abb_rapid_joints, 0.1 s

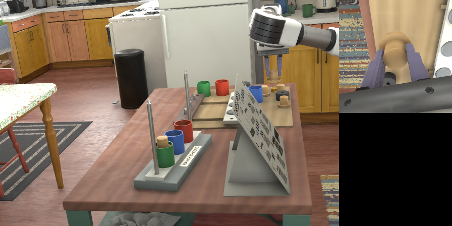R joints -31 107 81 127 72 87 -18, 541 -217 1036, 0 0 -100, 98 19 0, 32. Torso joints 678. Base. Camera 530 1575 1501, 22 -92 -31, -98 -20 -10
MoveAbsJ [-30.6,106.5,80.9,127.1,71.5,87.0,-18.3], vmax, fine, tool0;
g_MoveTo 31.6;
Set_torso [678.0];
Set_base [0.0,0.0,0.0];

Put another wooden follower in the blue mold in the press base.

MoveAbsJ [-36.2,106.9,75.1,121.7,67.8,93.2,-9.4], vmax, fine, tool0;
g_MoveTo 29.4;
